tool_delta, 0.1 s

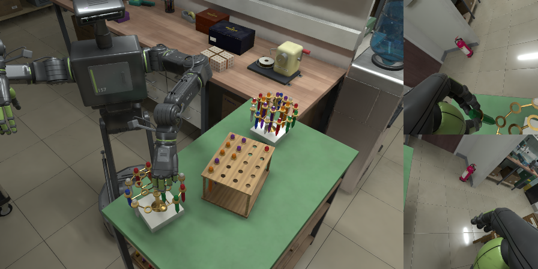R -595 653 776, 0 100 1, 25 1 -97, 96, tips 15 -12 123, 21 106 124, 4 106 125, -13 107 122, -28 104 102. L -123 788 616, 0 100 1, 7 -1 100, 10, tips 15 -34 125, 24 -58 126, 6 -58 126, -10 -41 59, -21 -41 54. Base. Camera 1067, 0 68 73, 100 0 0

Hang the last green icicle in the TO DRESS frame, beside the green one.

R500500500500500500500 L507494512501501502490t501492498i499504499m500504498r500500500l501501501 B500500500
